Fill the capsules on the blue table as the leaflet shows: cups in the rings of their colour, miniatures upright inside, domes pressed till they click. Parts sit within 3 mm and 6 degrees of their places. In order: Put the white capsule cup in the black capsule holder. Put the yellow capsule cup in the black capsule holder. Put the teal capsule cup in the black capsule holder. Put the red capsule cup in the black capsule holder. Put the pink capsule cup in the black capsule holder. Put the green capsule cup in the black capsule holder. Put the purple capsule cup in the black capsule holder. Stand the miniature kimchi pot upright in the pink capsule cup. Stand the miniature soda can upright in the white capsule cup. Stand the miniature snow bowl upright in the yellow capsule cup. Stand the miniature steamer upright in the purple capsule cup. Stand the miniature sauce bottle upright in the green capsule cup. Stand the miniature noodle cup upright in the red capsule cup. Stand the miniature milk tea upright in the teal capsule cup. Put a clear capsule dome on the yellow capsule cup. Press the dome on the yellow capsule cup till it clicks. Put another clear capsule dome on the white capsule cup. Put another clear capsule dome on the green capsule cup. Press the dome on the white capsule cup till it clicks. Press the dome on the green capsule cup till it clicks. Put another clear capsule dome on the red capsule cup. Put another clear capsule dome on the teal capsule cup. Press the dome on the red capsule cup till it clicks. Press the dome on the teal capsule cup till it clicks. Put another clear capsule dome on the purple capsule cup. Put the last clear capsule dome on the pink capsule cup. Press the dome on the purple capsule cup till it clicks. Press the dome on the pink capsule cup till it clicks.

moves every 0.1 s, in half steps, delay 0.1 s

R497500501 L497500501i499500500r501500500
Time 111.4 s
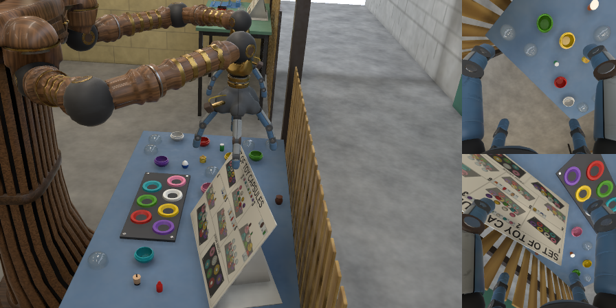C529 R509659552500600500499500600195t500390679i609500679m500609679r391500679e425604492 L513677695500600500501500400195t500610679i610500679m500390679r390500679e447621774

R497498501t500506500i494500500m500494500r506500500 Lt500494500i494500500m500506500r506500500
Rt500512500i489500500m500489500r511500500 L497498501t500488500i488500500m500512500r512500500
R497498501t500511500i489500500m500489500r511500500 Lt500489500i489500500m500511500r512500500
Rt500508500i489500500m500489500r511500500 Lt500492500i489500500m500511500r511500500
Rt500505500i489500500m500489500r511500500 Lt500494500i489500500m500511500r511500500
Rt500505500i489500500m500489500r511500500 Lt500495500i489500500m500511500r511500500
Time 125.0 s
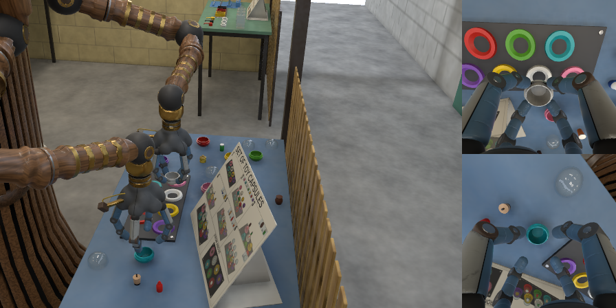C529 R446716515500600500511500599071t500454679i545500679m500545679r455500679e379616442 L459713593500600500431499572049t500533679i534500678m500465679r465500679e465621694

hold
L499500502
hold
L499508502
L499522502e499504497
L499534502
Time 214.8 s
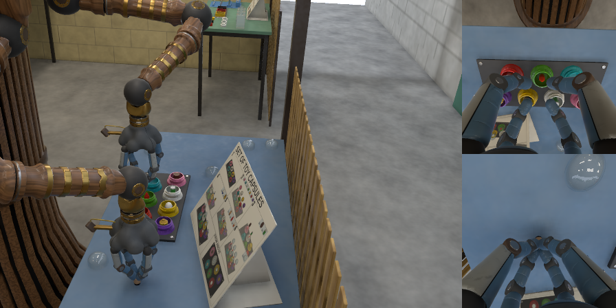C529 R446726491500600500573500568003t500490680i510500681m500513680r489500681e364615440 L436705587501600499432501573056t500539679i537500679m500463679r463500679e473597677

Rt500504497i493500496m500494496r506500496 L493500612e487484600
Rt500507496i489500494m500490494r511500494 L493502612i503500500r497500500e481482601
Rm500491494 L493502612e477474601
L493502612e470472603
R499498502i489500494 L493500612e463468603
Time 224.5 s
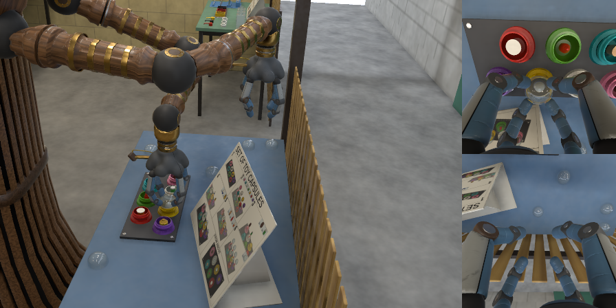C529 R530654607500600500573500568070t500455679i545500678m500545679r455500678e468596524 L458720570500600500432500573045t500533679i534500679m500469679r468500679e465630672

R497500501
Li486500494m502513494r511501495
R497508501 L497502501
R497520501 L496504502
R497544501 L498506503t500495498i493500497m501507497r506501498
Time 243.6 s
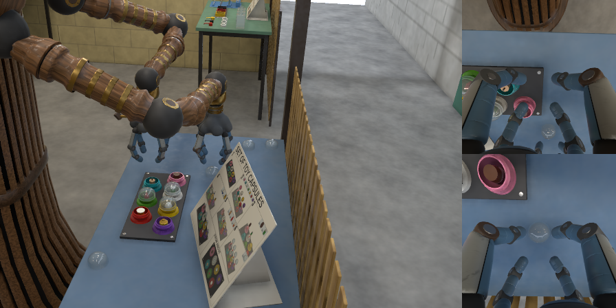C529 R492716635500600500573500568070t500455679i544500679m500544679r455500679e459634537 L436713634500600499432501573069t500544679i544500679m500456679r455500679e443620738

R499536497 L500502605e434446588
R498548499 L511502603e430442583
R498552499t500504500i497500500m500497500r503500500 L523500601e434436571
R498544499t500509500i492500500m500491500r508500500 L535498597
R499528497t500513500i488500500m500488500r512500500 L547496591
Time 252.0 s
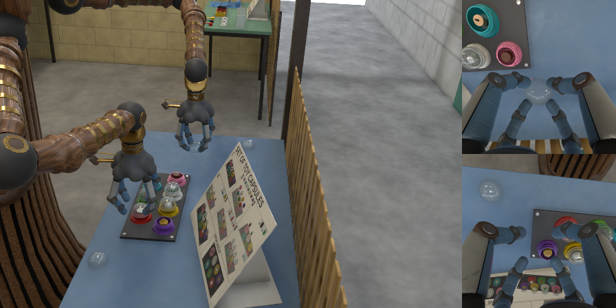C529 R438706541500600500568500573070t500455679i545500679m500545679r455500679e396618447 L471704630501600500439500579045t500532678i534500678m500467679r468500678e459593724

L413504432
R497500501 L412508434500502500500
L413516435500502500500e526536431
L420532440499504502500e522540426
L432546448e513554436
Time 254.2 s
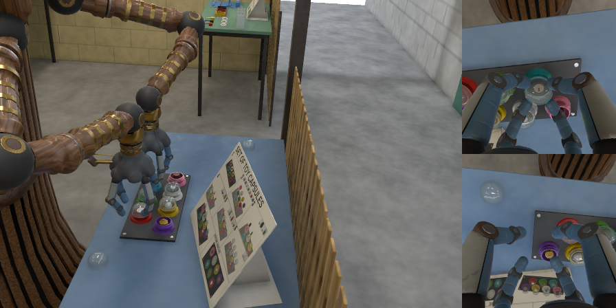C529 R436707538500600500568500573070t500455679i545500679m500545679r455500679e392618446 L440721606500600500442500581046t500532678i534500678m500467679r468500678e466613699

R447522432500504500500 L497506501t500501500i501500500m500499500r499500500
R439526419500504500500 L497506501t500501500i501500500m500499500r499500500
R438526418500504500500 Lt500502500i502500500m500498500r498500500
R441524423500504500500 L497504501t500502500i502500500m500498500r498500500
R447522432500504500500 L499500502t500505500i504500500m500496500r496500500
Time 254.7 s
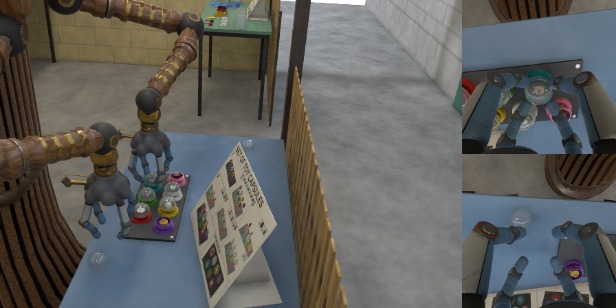C529 R420713517500600500571500570070t500455679i545500679m500545679r455500679e361608438 L440722606500600500442500581051t500535679i536500679m500464679r465500678e466614699

R463516452500504500500 L499492502i503500500r496500500
R476508471 L499482502t500496500i497500500m500504500r502500500
R489504488499502502500 L500482500t500489500i490500500m500510500r509500500
L498486499t500498500i497500500m500503499r502500500
L497492501t500496498i492500497m500509497r508500498
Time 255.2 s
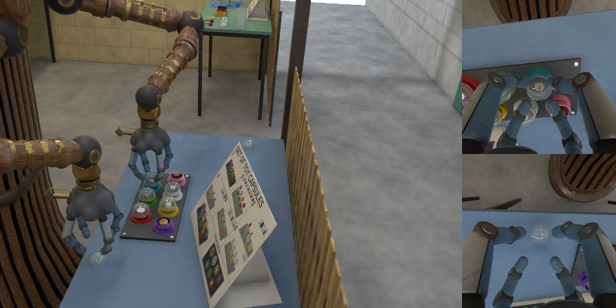C529 R415716509500600500573500569070t500455679i545500679m500545679r455500679e351604437 L440718605500600500442500581043t500531679i533500679m500468679r468500679e466613699

Lt500496500i496500500m500505500r503500500
L498502503t500496501m500503501r503500501
L498508503t500497501i498500501m500501501r503500501
L499514502t500498499i497500499m500504499r504500499
L499518502t500494497i492500496m500509496r509500496
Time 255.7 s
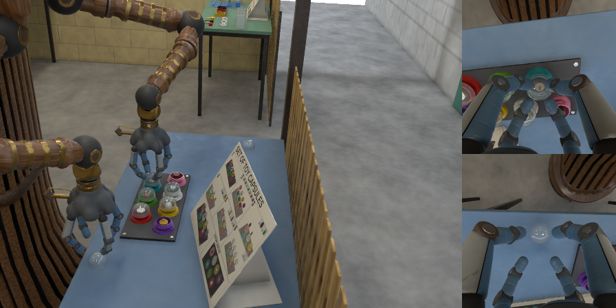C529 R415716509500600500573500569070t500455679i545500679m500545679r455500679e352604437 L440719605500600500442500581034t500527679i528500679m500473679r473500679e466613699

L497518501t500499500i499500500m499500500r501500500e499506497
L496522502t500501500i500499500m500501500e499508497
L498522503t500497499i495499498m500505498r505500498e499508497
R499500502 L498518503t500496498i493499497m500507497r507500497
L498494503t500500499i497499498m500502498r503500498
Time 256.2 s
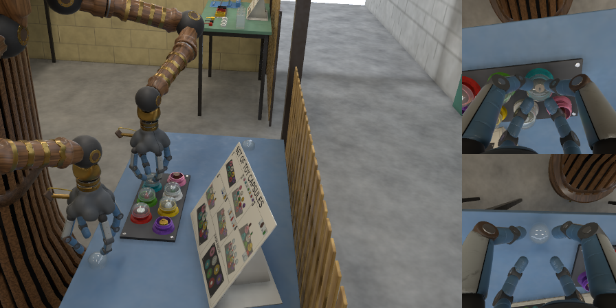C529 R415716509500600500573500569070t500455679i545500679m500545679r455500679e352604437 L440720605500600500442500581034t500527678i528501678m501473678r472500678e466613699

L501468506t500502500i500499500m499499500r500500499
L516444519t500510501i510500501m499489501r490500501
L533436537500498500500t500516502i517500502m500482502r483500502e497440549
L552448555t500515501i516500501m500484501r484500501e489436565
L569468569500498500500
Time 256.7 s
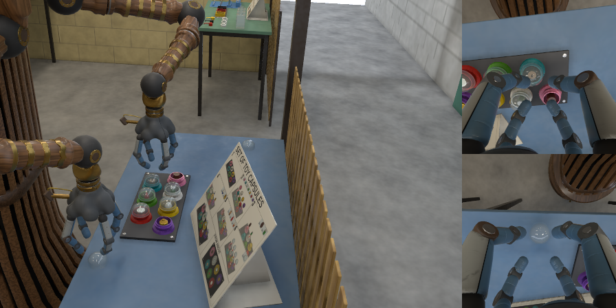C529 R414716509500600500573500569070t500455679i545500679m500545679r455500679e351604437 L447707613500600500441500581062t500542679i540500679m500460679r460500679e465602709

L575482574500496500500
L576492577500496500500m500498500
L576498577500496500500e470468562
L576500577e471470553
R497500501 L576500577500498500500e470476550
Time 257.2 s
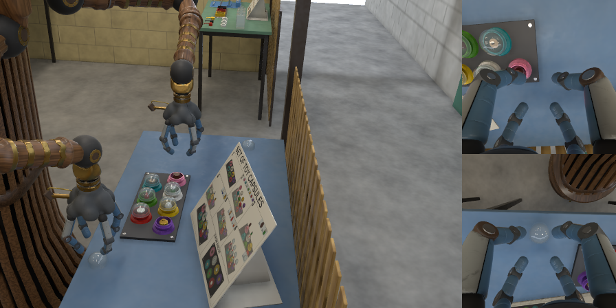C529 R415716509500600500573500569070t500455679i545500679m500545679r455500679e351604437 L469705634500600500439500579070t500545679i545500679m500455679r456500679e457592728

L576502577501496498500e472482544
L576502577501496498500e475486536
L576500577e476490532
L576500577500496500500e480494525
L574502576e482494522
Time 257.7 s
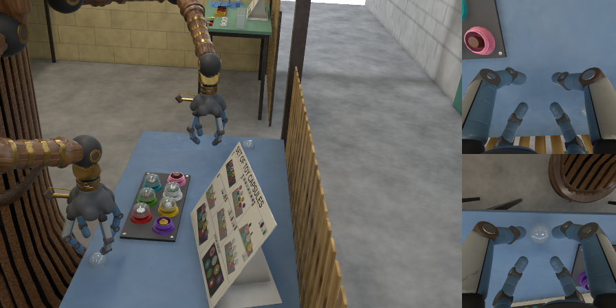C529 R414716509500600500573500569070t500455679i545500679m500545679r455500679e351604437 L491705655499600500436500577070t500545679i545500679m500455679r456500679e450588738

L575502574501496498500e484502520
L577500575e487502515
L574506576501496498500e490508510
L577504575e498506503
L575510574499496497500e500512500
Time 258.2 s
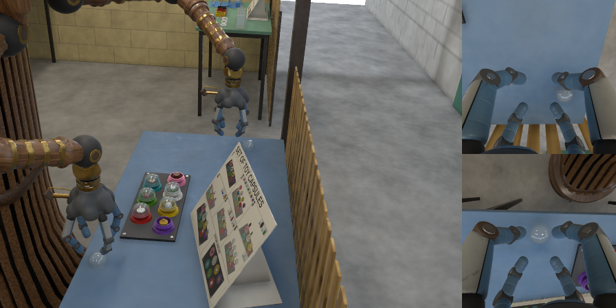C529 R414716509500600500573500569070t500455679i545500679m500545679r455500679e351604437 L513706676499600500434500575070t500545679i545500679m500455679r456500679e447590742

L572516572e503520495
L564526566501496498500
L551540553
L530538530501498498500
L513530514
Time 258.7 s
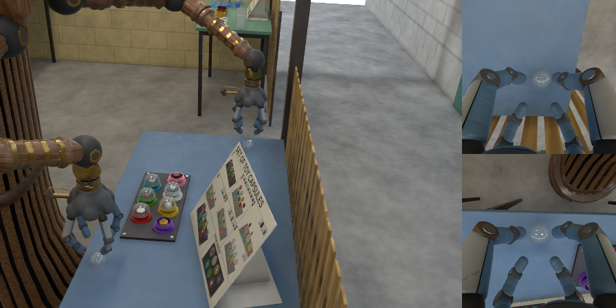C529 R415716509500600500573500569070t500455679i545500679m500545679r455500679e351604437 L529714691499600499432500573070t500545679i545500679m500455679r456500679e448598739

L502516504502498497500
hold
L496500499
hold
hold
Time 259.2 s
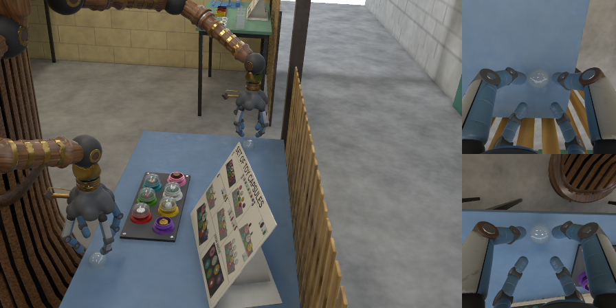C529 R414716509500600500573500569070t500455679i545500679m500545679r455500679e351604437 L529716692500600500431500573070t500545679i545500679m500455679r456500679e448599739

hold
R501518503
R503538502
R503550502
R502552501t500502500i498500500m500497500r502500500
R497542501t500508500i492500500m500492500r508500500
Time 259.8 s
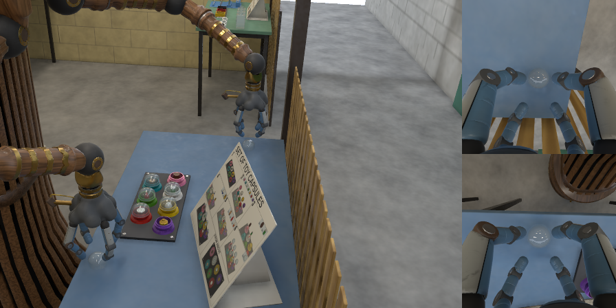C529 R415725509499600500573500569070t500455679i545500679m500545679r455500679e353612439 L529716692500600500431500573070t500545679i545500679m500455679r456500679e448599739

R497528501t500512500i489500500m500488500r512500500
R497514501t500512500i488500500m500488500r512500500
R499506502t500511500i488500500m500488500r512500500
Rt500500499i499500499m500498498r501500499
Rt500503497i495500496m500494496r504500496
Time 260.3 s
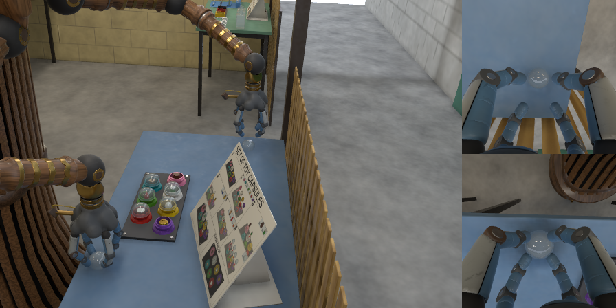C529 R415730509500600500573500569047t500467680i534500680m500534681r467500680e353614439 L529716692500600500431500573070t500545679i545500679m500455679r456500679e448599739

Rt500506496i490500494m500489494r509500494
hold
hold
R497498501
R497484501
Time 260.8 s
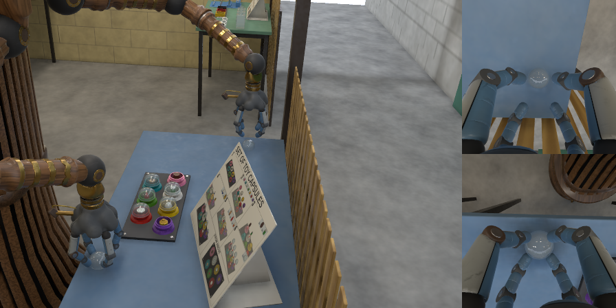C529 R415730509500600500573500569046t500467678i534500678m500533678r467500678e353614439 L529716692500600500431500573070t500545679i545500679m500455679r456500679e448599739

R499466502
R504438505498502499500
R509414511500504500500
R523408523500504500500
R539416539500506500500
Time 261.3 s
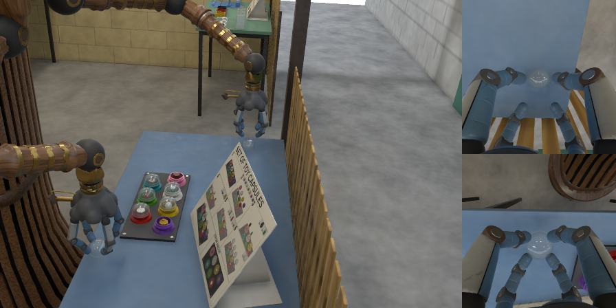C529 R417714511500600500574500567046t500467678i534499678m500533678r467500678e356605437 L529716692500600500431500573070t500545679i545500679m500455679r456500679e448599739

R558442557500506500500
R571470569500506500500e619530514
R577496575500506500500
R577514575500506500500
R577524575500506500500
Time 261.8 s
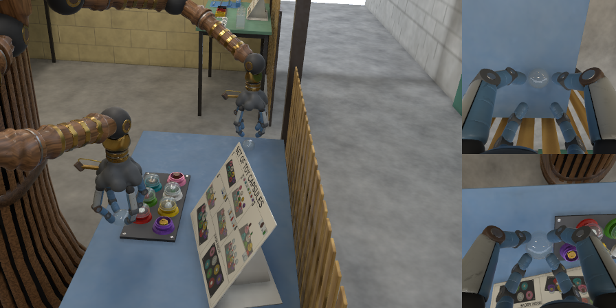C529 R435704528500600500578500563046t500467678i534499678m500533678r467500678e386614443 L529716692500600500431500573070t500545679i545500679m500455679r456500679e448599739

R575528574501506498500
R570534571501504498500
R563542563499504497500
R544544542499504497500
R521544522t500507497m501491496r508500497
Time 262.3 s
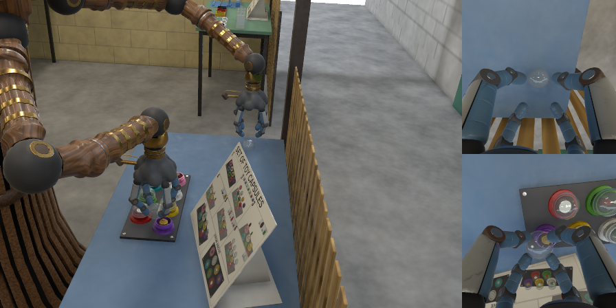C529 R455713547499600499581501559046t500467678i534499678m500533678r467500678e409627457 L529716692500600500431500573070t500545679i545500679m500455679r456500679e448599739

R507532507e505514511
R500520500e499504502
R498508499501502498500
hold
R498500499
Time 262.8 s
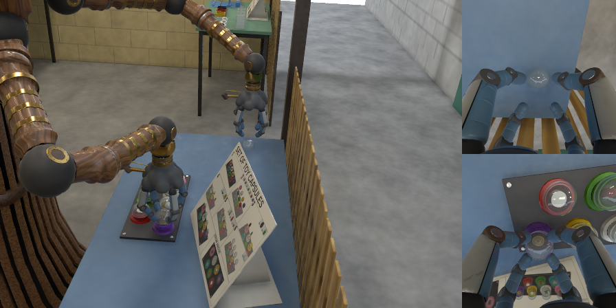C529 R457720549500600500582500558046t500467678i534499678m500533678r467500678e409630458 L529716692500600500431500573070t500545679i545500679m500455679r456500679e448599739

hold
L498502499
R497504498 L500518500
R497508498t500505498i493500497m501493497r506500498 L499536502
R497508498t500502499i498500499m500498499r502500499 L499548502e505528486
R498508499t500499500i501500500m500501500r499500500 L500550500t500497500i497500500m500503500r502500500e507528483
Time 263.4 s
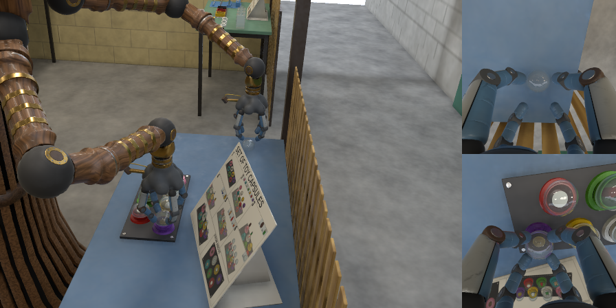C529 R457721548500600500582500558047t500467678i534499678m500533678r467500678e409630458 L529723692500600500431500573070t500545679i545500679m500455679r456500679e449604737

R498506499t500499500i501500500m500501500r499500500 L498542499t500491500i492500500m500508500r508500500e506526485
Rt500498500i502500500m500501500r498500500 L497528501t500488500i488500500m500512500r511500500
R497502501t500498500i502500500m500502500r498500500 L497514501t500487500i488500500m500512500r512500500
R497500501t500497500i503500500m500503500r497500500 L497506501t500489500i488500500m500512500r512500500
R497490501t500497500i502500500m500503500 Lt500499499i498500499m500502499r501500499
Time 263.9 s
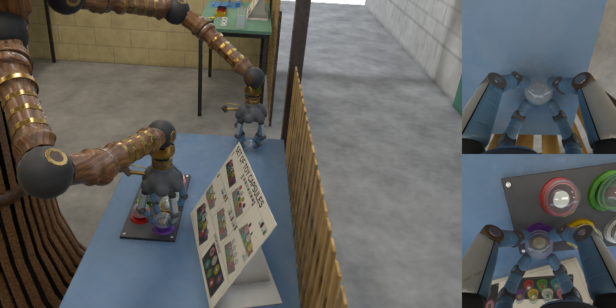C529 R457722548500600500582500558053t500464678i537499678m500536679r464500678e409630458 L529730692500600500431500573046t500532680i534500680m500466680r467500680e449608735

R497482501t500502501i498501501m500497501r501500501 Lt500496497i494500496m500506496r504500497
R500482500t500509501i492501501m500491501r508500501 L500504500t500493495i490500494m500511494r508500495
R500486500t500510500i489500500m500490500r510500500 Lt500491496i488500494m500512494r511500495
R499492502t500504498i494500498m500494497r505500498 Lr510500496
Rt500502500i498500500m500497500r502500500 L497498501t500492497i489500496
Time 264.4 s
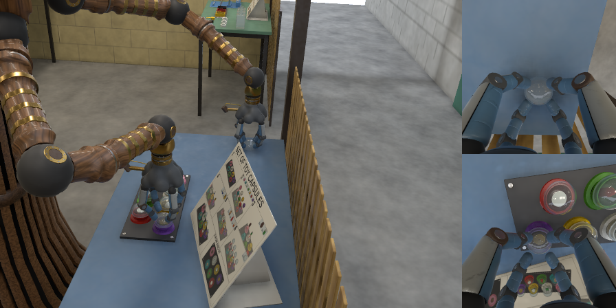C529 R457718548500600500582500558037t500472678i529500679m500528679r471500678e409629458 L530730692500600500431500573045t500532679i533500678m500467678r467500678e449608735

R497502501t500501500i499500500m500498500r501500500 L497484501m501511496
R498506499t500505499i494500498m500494498r506500498 L495466497
R498514499t500501500i498500500m500499500r501500500 L486442485
R497518501t500501500i498500500m500498500r501500500 L472428471e497448518
R496520499t500503498i495500498m500495498r504500498 L454434451499498502500e496446517
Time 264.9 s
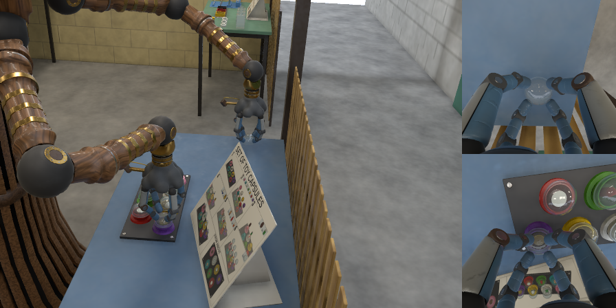C529 R457719548500600500582500558031t500474678i527500678m500525678r474500678e409630458 L526718689501600500431500573045t500532679i533500679m500467679r467500678e448600739

R498524499r505500498 L437452432499498502500e499460509
R498524499t500503499 L430472422499498502500e501476503
R497522498 L427486420499498502500e505484496
R497510498t500499500i499501499m500500499r501501499 L427494420501498503500e510492490
R497496498t500492501i507501501m500508501r493500501 L426498417501498503500e514498483
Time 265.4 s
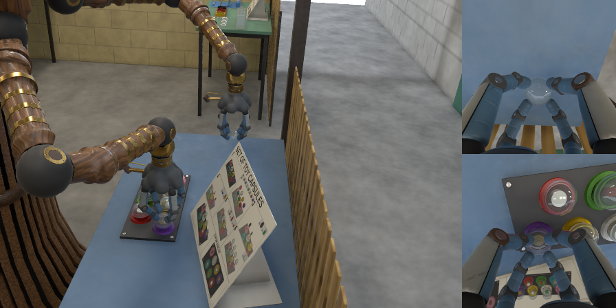C529 R457720548500600500582500558031t500474677i527500677m500525677r474500677e409630458 L508711668501600500430500571045t500532679i533500679m500467679r467500678e449592739

R498492499t500487501i512500501m500514501r487500501 L424500416499498502500e516500480
R497488501t500488502i512500502r487500502 L423498418e518502478
R497482501t500494501 L425498419499498502500e520510470
R497478501t500498500 L425500419e524510465
R499476502t500494500i507500500m500507501r494500500 L427502420500498500500
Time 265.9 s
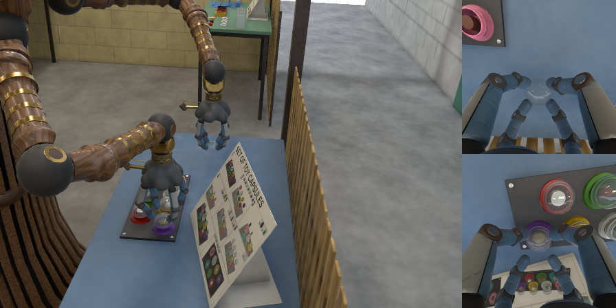C529 R457716548500600500582500558058t500461679i539500679m500539678r460500679e409628457 L487710645500600500428500570045t500532679i533500679m500467679r467500678e454593732

R499474502t500490500i511500500m500511501r490500500 L425504419
R500472500t500491500 L425502419499498502500
R497476501 L427506420e528526446
R496478502i502500500 L429512424499498502500e528528439
R499482502 L436520431e523534443
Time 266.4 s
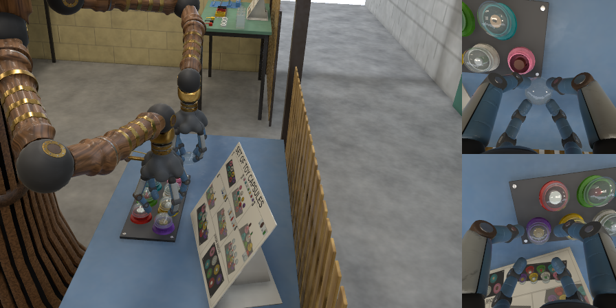C529 R457709549500600500582500558079t500450679i550500679m500549679r451500679e410625457 L467712623500600500427500568045t500532679i533500679m500467679r467500678e462600718

R500486500 L455530452
R499490502 L477534477
R498492503 L487530494
R499494502 L496518499
L499508502
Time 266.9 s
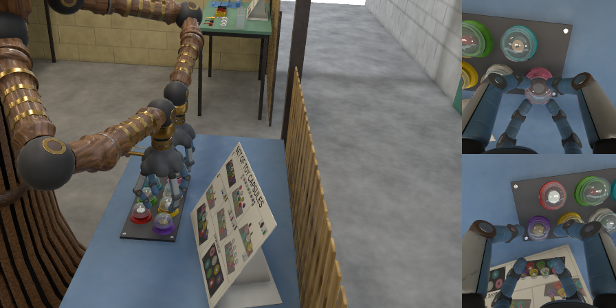C529 R457706549500600500582500558080t500450679i550500679m500550679r451500679e411624456 L461719616499600500427499568045t500532679i533500679m500467679r467500678e463608711

R497500501
hold
hold
L497504501
L496508499501498498500t500494497i491500496m501509496r507500497
L497508501t500498499i497500499m500503499r502500499
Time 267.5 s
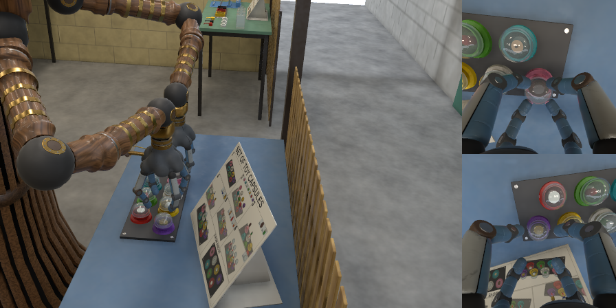C529 R457706549500600500582500558080t500450679i550500679m500550679r451500679e411624456 L460721616500600500426500568045t500532679i533500679m500467679r467500678e463609711

L499508502t500501500i501500500m500499500r499500500
Lt500501500i501500500m500499500r499500500
L497504501t500502500i502500500m500498500r498500500
Lt500502500i502500500m500498500r498500500
L497500501t500506500i505500500m500495500r495500500
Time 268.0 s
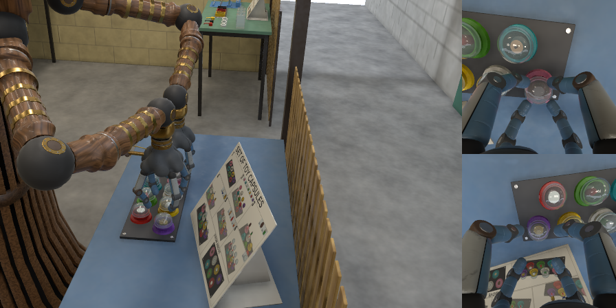C529 R457706549500600500582500558080t500450679i550500679m500550679r451500679e411624456 L460722616500600501426500568051t500535679i536500679m500464679r465500678e463610710

L497490501i504500500m500496500r496500500
L499482502t500496500i496500500m500504500r502500501
L499482502t500488500i489500500m500511500r510500501
L500486500t500492500i492500500m500509500r508500500e504484501
L500492500t500496499i494500498m500506498r507500498
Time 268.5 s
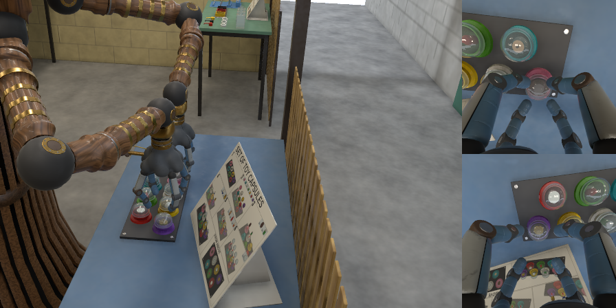C529 R457706549500600500582500558080t500450679i550500679m500550679r451500679e411624456 L461718616500600500426500568040t500529679i531500679m500469679r469500679e463607711

Lt500498500i498500500m500502500r503500500
L497502501t500498499i497500499m500503499r503500499
L497508501t500495498i494500498m500506498r506500498
L497514501t500499500i500501500m500500501r501500500
L497518501t500498500i497500499m500503499r503500499
